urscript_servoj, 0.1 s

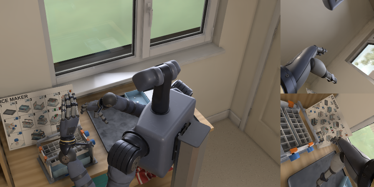R joints 24 18 -35 119 2 -99 30, 504 -128 205, 4 -14 -99, 100 8 3, 96, tips 15 -32 112, 21 125 111, 4 126 112, -12 126 109, -29 121 88. L joints 1 14 7 138 -26 31 51, 393 166 589, 73 -50 47, 56 4 -83, 96, tips 15 12 123, 21 -106 124, 4 -106 125, -13 -107 122, -28 -104 102. Torso joints 814. Base. Camera -403 930 1532, 39 -66 -64, -85 -53 3
servoj([0.4196, 0.3133, -0.6058, 2.0831, 0.0432, -1.7220, 0.5168]) # right
rq_move(0) # right
set_thumb([0.015, -0.032, 0.112]) # right
set_index([0.021, 0.125, 0.111]) # right
set_middle([0.004, 0.126, 0.112]) # right
set_ring([-0.012, 0.126, 0.109]) # right
set_little([-0.029, 0.121, 0.088]) # right
servoj([0.0202, 0.2448, 0.1199, 2.4030, -0.4580, 0.5327, 0.8930]) # left
rq_move(0) # left
set_thumb([0.015, 0.012, 0.123]) # left
set_index([0.021, -0.106, 0.124]) # left
set_middle([0.004, -0.106, 0.125]) # left
set_ring([-0.013, -0.107, 0.122]) # left
set_little([-0.028, -0.104, 0.102]) # left
set_torso([0.814])
set_base([0.000, 0.000, 0.0000])

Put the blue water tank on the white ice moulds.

servoj([0.3561, 0.4757, -0.4872, 2.1403, 0.2238, -1.6070, 0.3990]) # right
set_thumb([0.015, -0.032, 0.111]) # right
set_index([0.021, 0.124, 0.111]) # right
set_middle([0.004, 0.125, 0.113]) # right
servoj([0.0193, 0.2440, 0.1197, 2.4039, -0.4586, 0.5328, 0.8922]) # left
set_base([0.000, 0.000, 0.0001])
